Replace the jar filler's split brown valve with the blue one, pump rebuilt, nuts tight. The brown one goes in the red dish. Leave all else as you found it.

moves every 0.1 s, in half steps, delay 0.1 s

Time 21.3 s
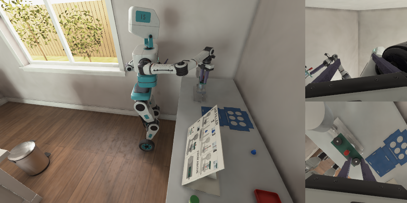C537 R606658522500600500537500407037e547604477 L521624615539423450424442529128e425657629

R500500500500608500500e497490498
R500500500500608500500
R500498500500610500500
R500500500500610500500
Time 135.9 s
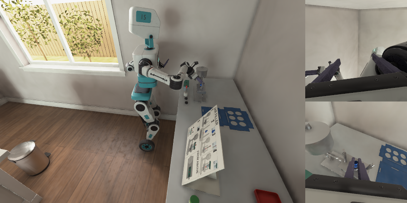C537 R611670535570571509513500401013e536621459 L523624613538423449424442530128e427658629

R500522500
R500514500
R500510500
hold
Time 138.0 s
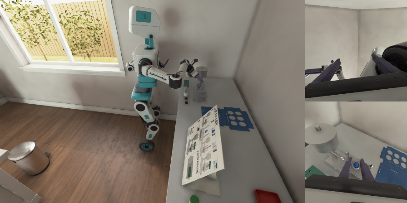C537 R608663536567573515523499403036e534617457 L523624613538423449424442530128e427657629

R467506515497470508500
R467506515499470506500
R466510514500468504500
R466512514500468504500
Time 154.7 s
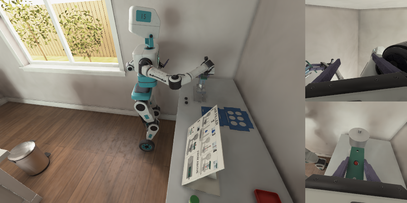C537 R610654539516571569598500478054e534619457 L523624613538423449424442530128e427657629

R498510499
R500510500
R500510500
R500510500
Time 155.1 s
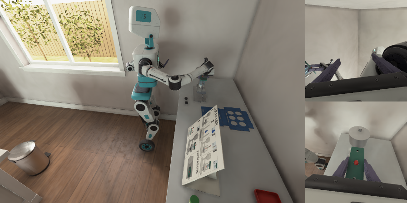C537 R609657539516571569598500478054e533620457 L523624613538423449424442530128e427657629

R500510500
R500508500
R500508500
R500510500
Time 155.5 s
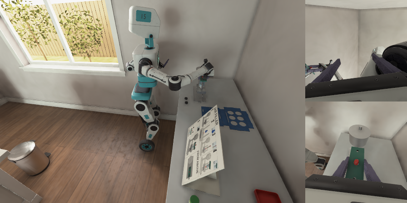C537 R610659539516571569598500478054e533621457 L523624613538423449424442530128e427657629

R500510500
R500510500
R498510499
R498510499
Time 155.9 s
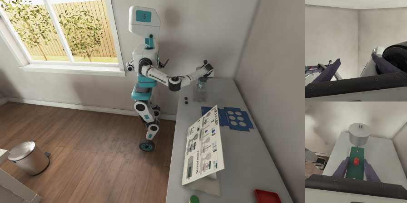C537 R610661539516571569598500478054e533622457 L523624613538423449424442530128e427657629

R500510500
R500510500
R500510500
R500508500
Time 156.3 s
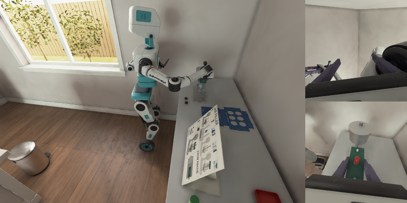C537 R609664539516571569598500478054e533623457 L523624613538423449424442530128e427657629

R500506500
hold
hold
R500502500500500500526
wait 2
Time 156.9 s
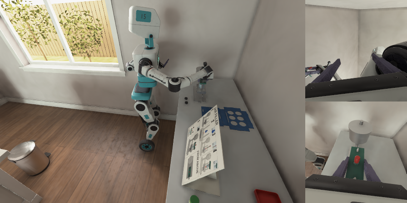C537 R610665539516570569598500478054e533624457 L523624613538423449424442530128e427657629

hold
hold
hold
hold
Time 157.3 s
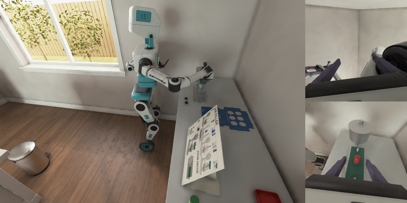C537 R610665539516571569598500478080e533624457 L523624613538423449424442530128e427657629

hold
R498468499
R498436499500500500463
R494414499497498498500
R488410497491492495500
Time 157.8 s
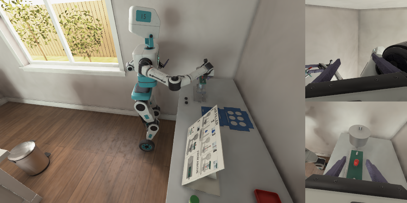C537 R609656539516571569598500478078e533621457 L523624613538423449424442530128e427657629

R477432495484486492500
R468464492476482490500e500454500
R461484490471478489500
R462492489471476489500
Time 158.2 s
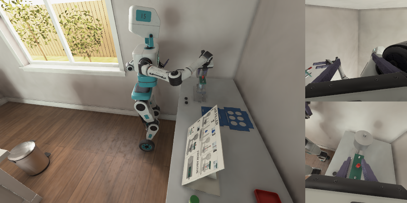C537 R604643537514579560599490490043e534611457 L523624613538423449424442530128e427656629

R461500490473476490500
R462500489475474491500
R462502489474474493500
R461504490473474495500
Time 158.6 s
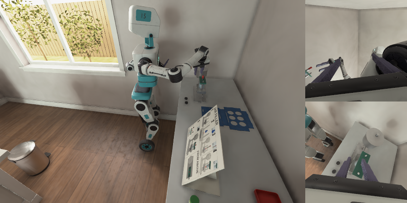C537 R594643534510590543597483514043e534604457 L523624613538423449424442530128e427656629

R461510490473474495500
R462514489473472498500
R462522489475472499500
R461532487475472499500
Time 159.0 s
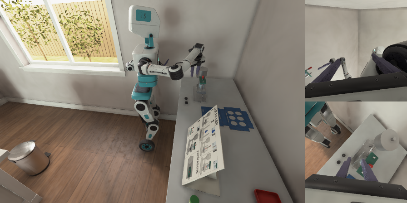C537 R587646532506596527592484535043e535602459 L523624613538423449424442530128e427656629

R461550487474472500500
R461568490476474501500
R466588491479476504500
R473600490483480504500e507530504
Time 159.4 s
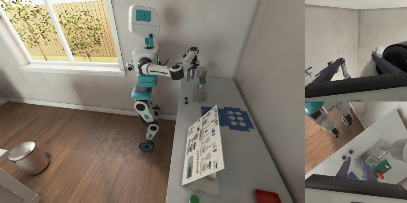C537 R577661530502600508582494557043e537605461 L523624613538423449424442530128e427656629

R481606493487486502500e505532503
R486604496492490502500
R491596499494494501500
R496586500497496501500
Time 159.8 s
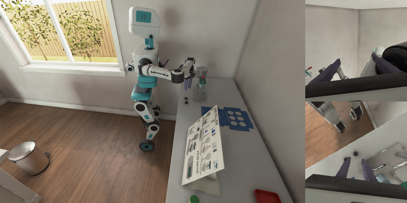C537 R574681528500600501577500564043e538611462 L523624613538423449424442531128e427657629

R498564499
R498540499
R500524500
R500514500
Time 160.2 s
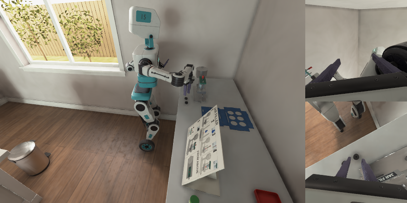C537 R574694528500600500576500565043e539618462 L523624613538423449424442530128e427657629

R500506500
R500502500
hold
hold
R500528500
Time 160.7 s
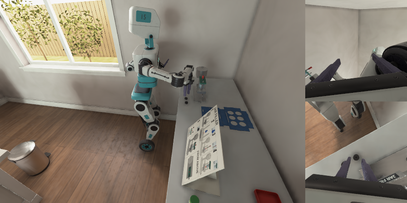C537 R574695528500600500576500565043e539618462 L523624613538423449424442530128e427657629

R500554500
R500554500
R500538500
R500524500
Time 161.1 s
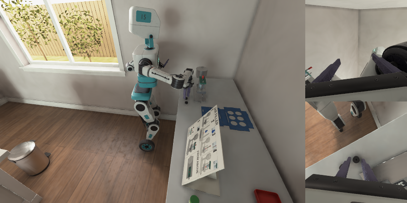C537 R574704528499600500576500565043e539623463 L523624613538423449424442530128e427657629

R502516501
hold
R500502500
R498500499500500500460
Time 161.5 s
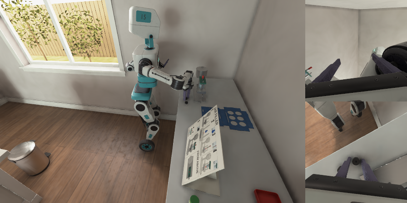C537 R574708528500600500576500565043e539625464 L523624613538423449424442530128e427657629

R498500499500500500460
R500500500500500500460
hold
R500500500500500500471
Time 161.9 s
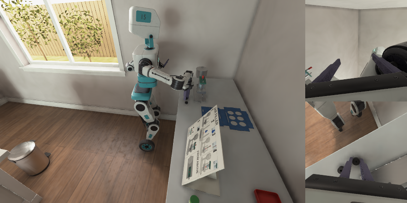C537 R574708528500600500576500565029e539625463 L523624613538423449424442530128e427657629

hold
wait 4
R500470500
R502438501
R503414502500498500500
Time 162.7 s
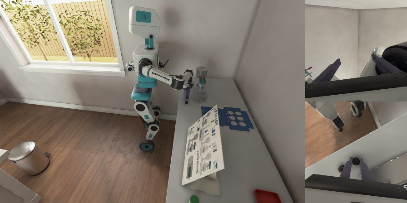C537 R574701529500600500576500565028e539622463 L523624613538423449424442530128e427657629

R503402502e504446500
R510396504500496500500
R516396508499494502500
R525398513499490502500
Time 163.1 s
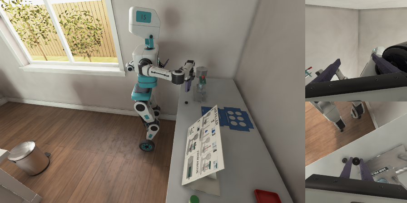C537 R576679529500600500574500567028e540610463 L523624613538423449424442531128e427658629

R534402517500486500500
R546408521500484500500
R556416527500480500500
R567428532498474499500
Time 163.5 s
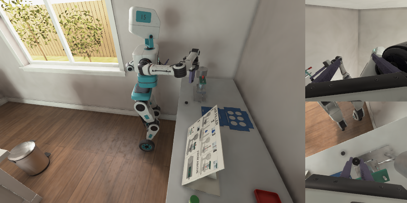C537 R584660533499600500567500574028e543603469 L523624613538423449424442530128e427658629

R577440536499470497500
R584450540501470498500
R585458541499470497500
R575480535499472497500
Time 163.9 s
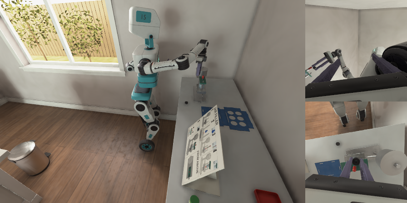C537 R601647541499600501549500587028e550597486 L523624613538423449424442530128e427657629

R559502527499478497500
R535520515499488497500
R514526504
R504522498
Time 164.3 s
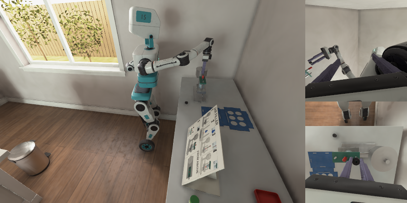C537 R611648547499600500536500593028e554596501 L523624613538423449424442530128e427657629

R501516498
R500508500
hold
hold
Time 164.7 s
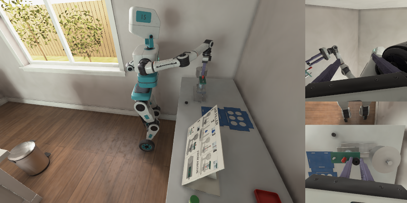C537 R611651546500600500536500593028e554598500 L523624613538423449424442530128e427657629

R500514500
R500530500
R501530498
R501522498
R500516500
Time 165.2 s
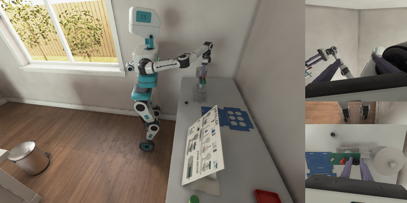C537 R611655546499600500536500593028e554600499 L523624613538423449424442530128e427658629

R500510500
R500504500
R500504500
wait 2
R500504500500542500500
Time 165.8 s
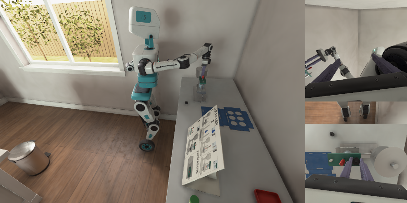C537 R611657546500600500536500593028e554601499 L523624613538423449424442530128e427657629

R500504500500586500500
R500504500500602500500
R500504500500604500500
R500504500500604500500
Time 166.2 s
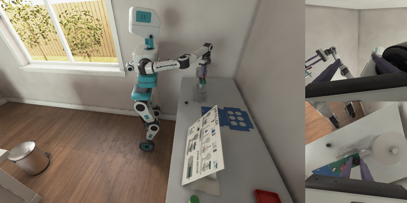C537 R611657546500600500583500556028e554601499 L523624613538423449424442530128e427658629

R500504500500604500500
R500504500500604500500
R500504500500604500500e498490496
R500504500500606500500
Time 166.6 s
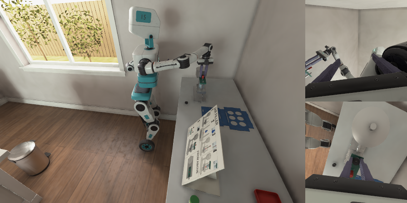C537 R611657546500600500598500481028e554600498 L523624613538423449424442530128e427657629

R500504500500606500500
R500504500500604500500
R500504500499602502500
R500504500499604502500
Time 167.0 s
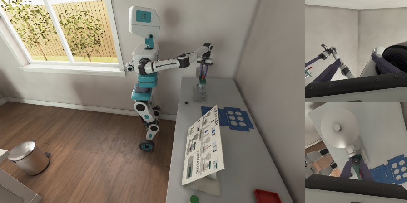C537 R611658546500600500563500422028e554599498 L523624613538423449424442530128e427657629

R500504500500604500500
R500504500500604500500
R500504500500604500500
R500504500500604500500
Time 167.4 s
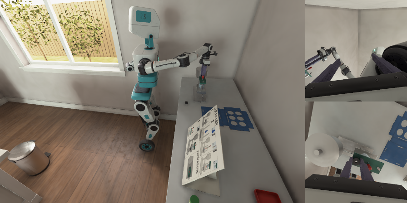C537 R611658546500600500490500401028e554598498 L523624613538423449424442530128e427657629

R500504500500602500500
R500504500500602500500
R500504500500604500500
R500504500500604500500
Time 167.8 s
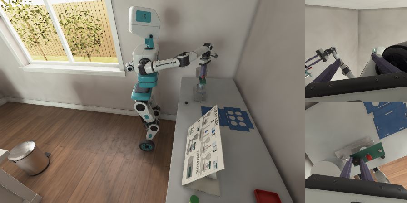C537 R611658546500600500423500437028e553597498 L523624613538423449424442530128e427657629

R500504500502604501500
R500504500500604500500
R500504500500596500510
R500504500500560500509
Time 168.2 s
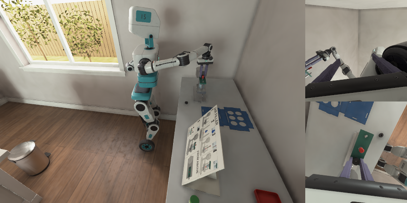C537 R611658546500600500402500519028e553596499 L523624613538423449424442530128e427657629

R500504500500522500500
R500502500
R500500500500492500500
R500498500500454500500
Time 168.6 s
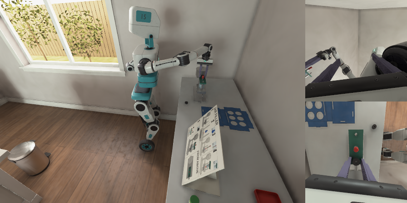C537 R611658546500600500407500536037e553596498 L523624613538423449424442530128e427657629

R500498500500412500500
R500500500500394500500
R500500500500392500500
R500500500500390500500
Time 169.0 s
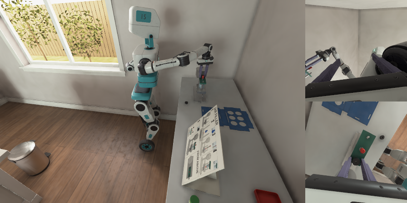C537 R611658546500600500402500482037e553597498 L523624613538423449424442530128e427657629

R500500500500390500500
R500500500500392500500
R500500500500392500500
R500500500500390500500
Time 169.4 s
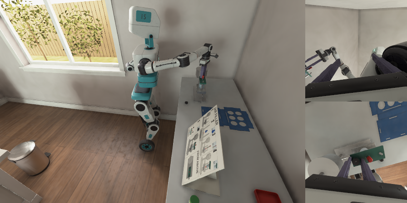C537 R611658546500600500447500415037e554598498 L523624613538423449424442530128e427657629

R500500500500390500500
R500500500500392500500
R500500500500392500500
R500500500500390500500
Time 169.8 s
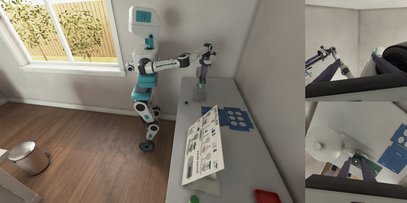C537 R611658546500600500536500407037e554600498 L523624613538423449424442530128e427657629

R500500500500390500500
R500500500500392500500
R500500500500392500500
R500500500500390500500
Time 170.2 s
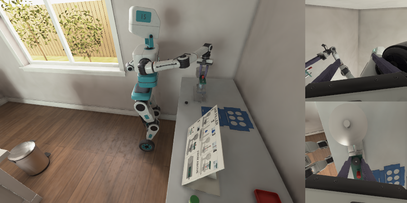C537 R611658546500600500593500464037e554600498 L523624613538423449424442530128e427657629

R500500500500390500500
R500500500500392500500
R501500498500392500500
R500500500500390500500
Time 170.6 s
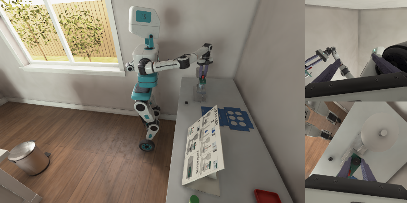C537 R611658546501600500589500545037e554601498 L523624613538423449424442530128e427657629

R500500500499390502500
R500500500499392502500
R500500500500392500500
R500500500500392500500
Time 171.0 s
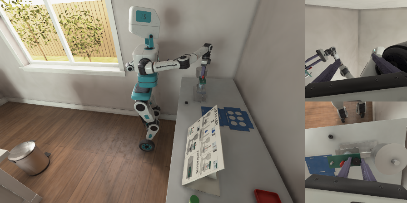C537 R611658546500600500536500593037e554602498 L523624613538423449424442530128e427657629

R500498500500398500500
R500498500500436500500
R500500500
R500500500500498500500
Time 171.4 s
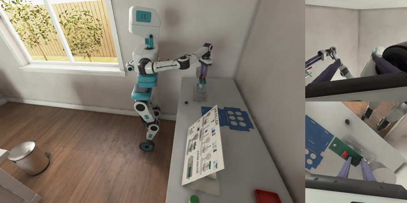C537 R611658546500600500468500595037e554602498 L523624613538423449424442530128e427657629

R500500500500500500463
hold
hold
hold
